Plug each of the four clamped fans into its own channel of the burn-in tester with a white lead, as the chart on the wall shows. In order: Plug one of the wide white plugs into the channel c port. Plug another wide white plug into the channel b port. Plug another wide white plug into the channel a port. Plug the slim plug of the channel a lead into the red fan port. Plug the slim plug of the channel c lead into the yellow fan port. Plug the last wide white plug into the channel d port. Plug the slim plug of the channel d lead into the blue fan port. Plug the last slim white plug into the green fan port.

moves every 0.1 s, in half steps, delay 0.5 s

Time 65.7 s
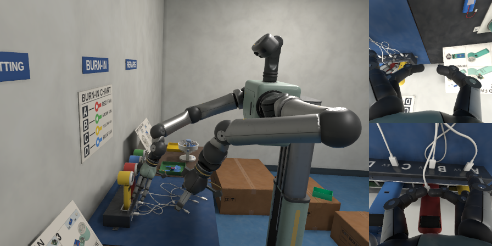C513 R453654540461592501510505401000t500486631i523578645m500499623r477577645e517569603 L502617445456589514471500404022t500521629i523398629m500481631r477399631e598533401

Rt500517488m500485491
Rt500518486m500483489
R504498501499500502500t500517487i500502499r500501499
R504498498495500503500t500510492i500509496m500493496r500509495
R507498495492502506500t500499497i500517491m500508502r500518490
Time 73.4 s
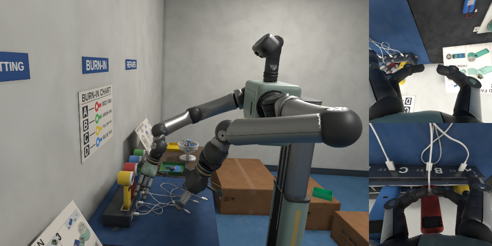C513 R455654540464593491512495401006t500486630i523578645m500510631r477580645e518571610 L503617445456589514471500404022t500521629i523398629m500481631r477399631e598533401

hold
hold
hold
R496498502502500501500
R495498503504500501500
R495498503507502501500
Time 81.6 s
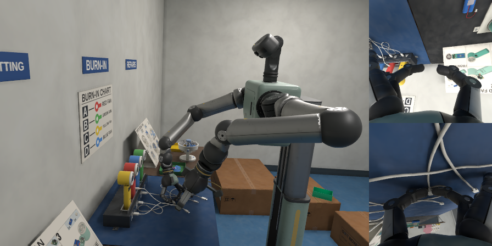C513 R496679557524590464592491539006t500486629i523600631m500510630r477598633e522572628 L503617445456589514471500404022t500521629i523398629m500481631r477399631e598533401

R502498501t500505497m500492495r500498501
R502494501t500508495i500495503m500488492r500499500
R500486500i500497502m500487492r500499501
R498474499500504500500t500509495i500497502r500496502
R498460496500510500500t500507496i500495503m500489494r500495503
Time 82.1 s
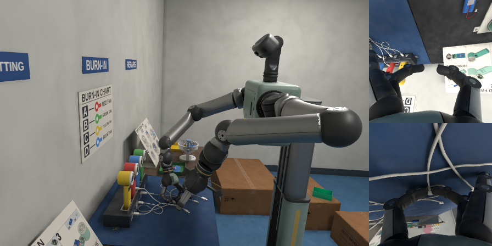C513 R496679557524590464592491539006t500486629i523594636m500509631r477590639e522572629 L503617445456589514471500404022t500521629i523398629m500481631r477399631e598533401

R496448489500520500500t500506497m500491496r500499500
R491440480500530503500e501478527
R484438472500542503500i500497502
R481444464500552500500i500497502m500491495
R480456458500558500500
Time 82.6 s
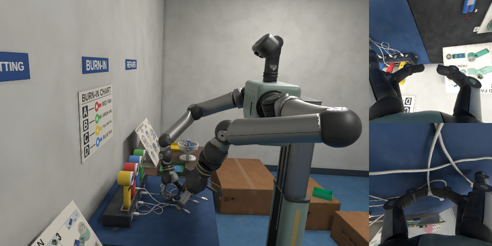C513 R495675556523590464593491536006t500486629i523590639m500509630r477588641e521570630 L503617445456589514471500404022t500521629i523398629m500481631r477399631e598533401

R476462454500564503500t500507496i500499500m500490494
R473470452500564503500t500508495i500501499m500489492
R471476450502564501500t500509494i500500499m500487491
R469482449502564501500t500510494i500498501m500485490
R467486449502564501500t500511493i500496502m500484489
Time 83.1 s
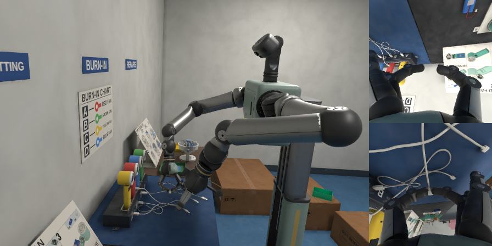C513 R491660548508591459600492500006t500486630i523584643m500509631r477583644e522567637 L503617445456589514471500404022t500521629i523398629m500481631r477399631e598532401

R465488451502564501500t500512492i500496502m500482488
R464490450502564501500
R460494451502564501500
R457496452502564501500i500498501
R452500455503560500500
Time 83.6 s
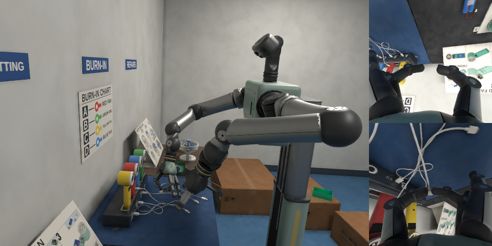C513 R482653534482591463582494443006t500486630i523582643m500509631r477583643e522571631 L503617445456589514471500404022t500521629i523398629m500481631r477399631e598532401

R448502460503554500500
R451504468502544501500
R458504478502534501500
R468502489500522500500
R479498493499510502500
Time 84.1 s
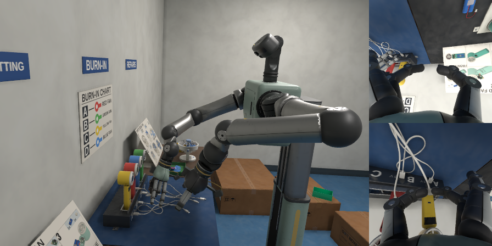C513 R469652521464592482535495406006t500486630i523579645m500509631r477583643e519574608 L503617445456589514471500404022t500521629i523398629m500481631r477399631e598533401

R490498500499504502500t500511493m500485490r500505497
Rt500507495i500499500m500490494
Rt500506496m500492495
hold
hold
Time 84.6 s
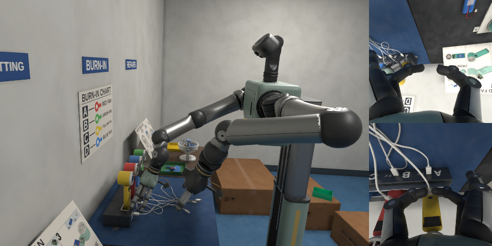C513 R457653514461592495502496400006t500486630i523578645m500509631r477583643e521571583 L503617445456589514471500404022t500521629i523398629m500481631r477399631e598533401

R502498501503504503500i500501500
R499498502506506502500
R499496502506506502500
R497496503506504502500
R497498503
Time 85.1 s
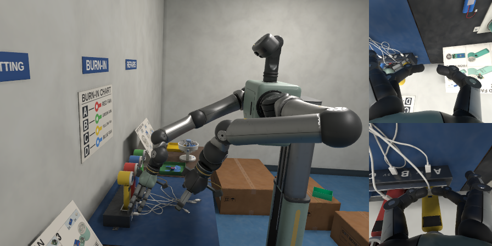C513 R456653514460592496502496400006t500486630i523577646m500509631r477587641e521571582 L503617445456589514471500404022t500521629i523398629m500481631r477399631e598533401

R495500503
R493500502
R493498502
hold
Rt500507495m500490494
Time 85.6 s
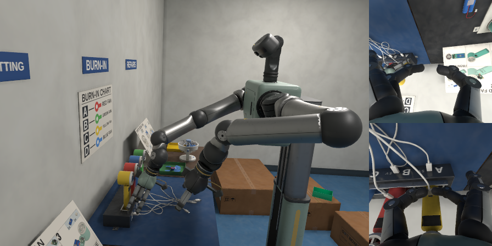C513 R455653514459591502498501400006t500486630i523578646m500509631r477588641e522570577 L503617445456589514471500404022t500521629i523398629m500481631r477399631e598533401

Rt500508495m500488493
Rt500510494m500487492
Rt500511493m500485490
Rt500512492m500483489
hold
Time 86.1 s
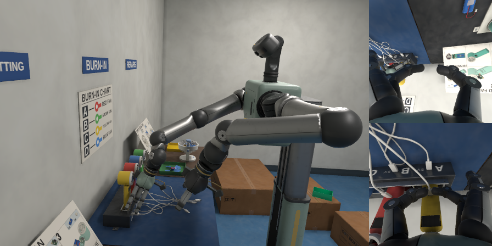C513 R453653514459591502498501400006t500486630i523578646m500509631r477588641e523569575 L503617445456589514471500404022t500521629i523398629m500481631r477399631e598533401

hold
R499498504t500516489m500478483
Rm500477482
R496498505t500517488m500476482
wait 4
R496498505502502501500
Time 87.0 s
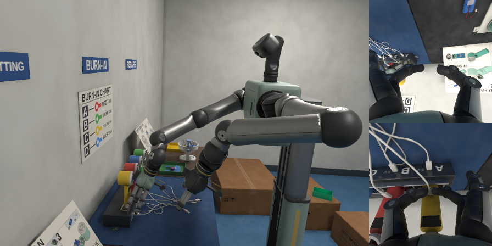C513 R453654514459591502498501400006t500486630i523578646m500509631r477588641e523569575 L503617445456589514471500404022t500521629i523398629m500481631r477399631e598533401

R496498505504502501500
R495498503507500501500
hold
R493498505
R493498505497502500500
hold
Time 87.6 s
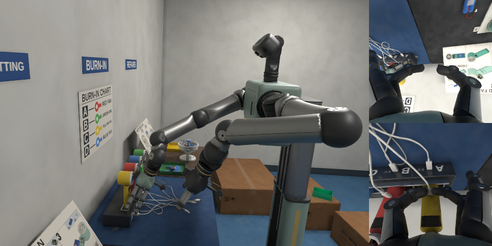C513 R453654514459591503497502400006t500486630i523578646m500509631r477588641e523569574 L503617445456589514471500404022t500521629i523398629m500481631r477399631e598533401

R491498505
R491498505499500502500
hold
hold
R492498504497500500500
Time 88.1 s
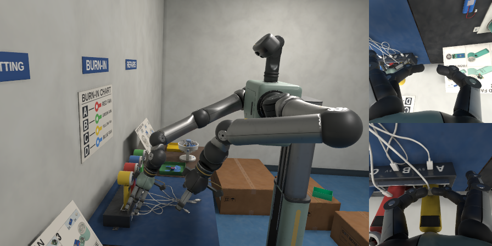C513 R453654514459591504497503400006t500486630i523578646m500509631r477588641e524568571 L503616445456589514471500404022t500521629i523398629m500481631r477399631e598533401

hold
R492498504494502501500
hold
R489498504499500502500
R489498504502500501500
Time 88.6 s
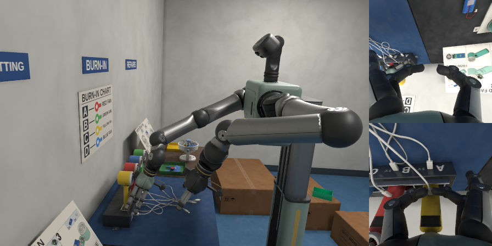C513 R453654514459591504497503400006t500486630i523578646m500509631r477588641e524568572 L503616445456589514471500404022t500521629i523398629m500481631r477399631e598533401

hold
R487498503
hold
R492498504
hold
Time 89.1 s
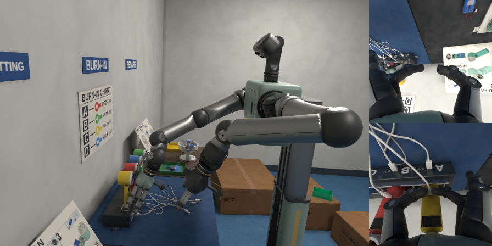C513 R453654514459591502497501400006t500486630i523578646m500509631r477588641e523569574 L503616445456589514471500404022t500521629i523398629m500481631r477399631e598533401

hold
hold
R495498506t500509495m500486492 L502502510500506500500
R498498509t500501500m500499500r500501500 L503506521500514500500
R500498510t500499500m500501500 L505512538500526500500
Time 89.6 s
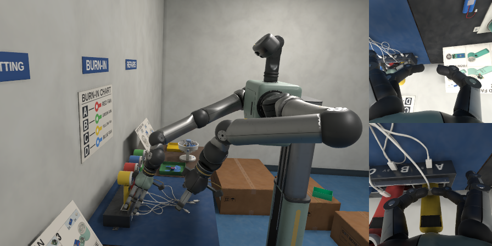C513 R452654514459591502497501400006t500486630i523578646m500509631r477588641e524568572 L503617445456589514471500404022t500521629i523398629m500481631r477399631e597533401

R501498511 L509516552501536498500
R511494512t500498500m500501500 L514522568501548498500
R521490515t500497500m500501500r500499501 L515528582501556498500
R532484524500498500500t500494500i500502499m500504499r500499501e487504541 L516530588501560498500
R544476531t500493500i500513493m500508499r500507495e484506557 L514532590501562498500
R553470546500498500500t500495499i500514492e486510571 L515534592501560498500
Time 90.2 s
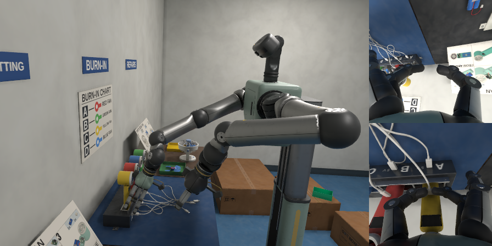C513 R451653514458591502497501400006t500486630i523578646m500510631r477587641e523568574 L503618449458589519461500408022t500521629i523398629m500481631r477399631e596533401

R563468559500498500500t500498500i500514492m500504500r500512491 L515534592501560498500
R562466569500496500500i500512491e490504585 L515534592501560498500
R557468575500496500500i500510492e485478584 L513534591500556497500
R554468583502496501500i500505496e481454586 L513534594500558497500
R551472586500496500500i500508493r500504496e483440587 L513534594498558499500
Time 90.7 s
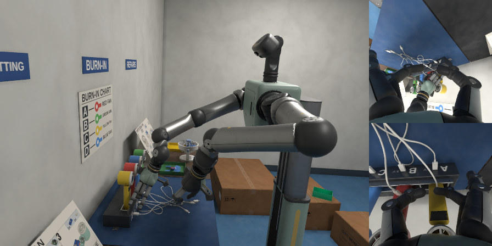C513 R458650519458591502498501400016t500481630i523581644m500515631r477589640e520570585 L507626471474589538420502440022t500521629i523398629m500481631r477399631e582540401

R550474590501496498500i500507494e489430586 L516536594498558499500e397542568
R547474591501496498500i500504496r500504497e494424583 L515536592498556499500
R546474592500496500500i500501499e501416584 L515538592498558499500
R543474592500496500500e508412582 L515538592498558499500
R541474596501494498500t500500499r500501499e520426586 L513538594498558499500
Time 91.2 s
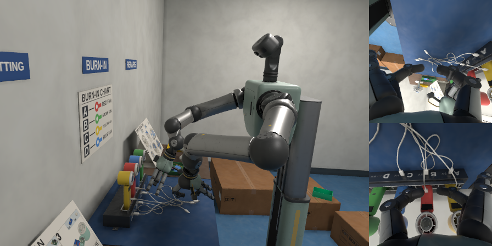C513 R473642537457590500502500400022t500479629i523597634m500519631r477599632e517568609 L511637497501589546400505492022t500521629i523398629m500481631r477399631e558554410

R539476597501494498500e536456595 L515542595498558499500e415512629
R538478596500496500500e548478599 L513542591497556500500e424496637
R536478597500496500500e561484605 L514544590497558500500e432488652
R536478597500496500500e573486604 L515546585497556500500e448488657
R535478596500496500500e584490603 L512546577499552502500e470498649
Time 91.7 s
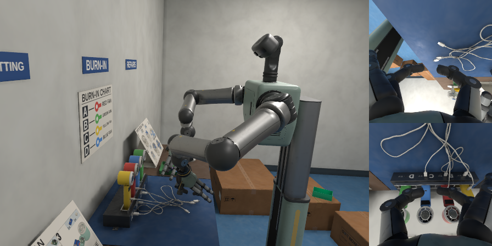C513 R485636562456590498506500400022t500479630i523603629m500519631r477602629e516547633 L515647522526589537411506546022t500521629i523398629m500481631r477399631e532565433

R533478595500496500500e601502601 L510542563499544502500e491504627
R532480594502496501500 L510536547499534502500
R531480595502494501500 L507528532500522500500
R529478594 L504518517502512501500
R528478595500496500500 L503508505
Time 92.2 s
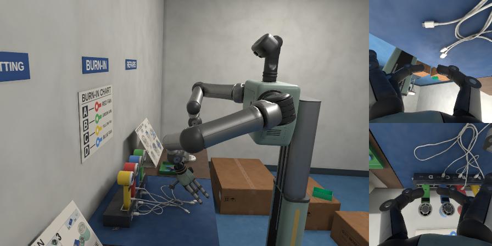C513 R495630588456590496511500401022t500479629i523602629m500519631r477602629e531539660 L519660546542589516449509586022t500521629i523398629m500481631r477399631e513565472

R527480593500494500500
R525480596502494501500
R522480596500494503500
R516480596
R513482591500496500500
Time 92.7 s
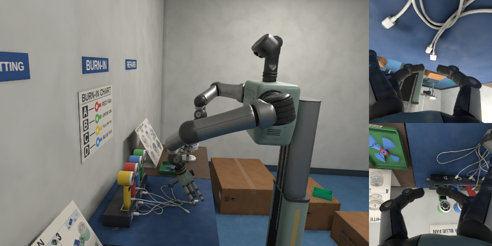C513 R504624615456590493515500401022t500479629i523602629m500519631r477602629e563539685 L521669558545589503476509597022t500521629i523398629m500481631r477399631e512567497

R509484574500496500500
R504488558500496500500e541508495
R500490541
R497492526
R501496511
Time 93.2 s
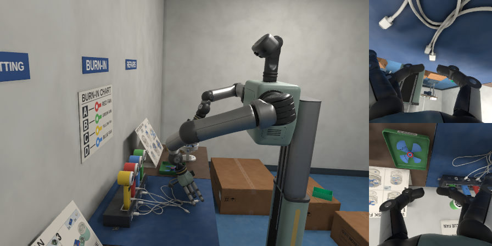C513 R510619641455589491520500402022t500479629i523602629m500519631r477602629e600539693 L521669558545589503476509597022t500521629i523398629m500481631r477399631e512567497

R502498501502500501500
hold
hold
hold
hold
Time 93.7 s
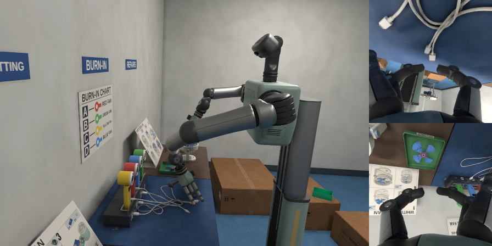C513 R510616656456589489523499403022t500479629i523602629m500519631r477602629e610541692 L521669558545589503476509597022t500521629i523398629m500481631r477399631e512567497

hold
R502498494 L502500494
hold
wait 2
L508506499499498502500m500499500
L514514501499496502500
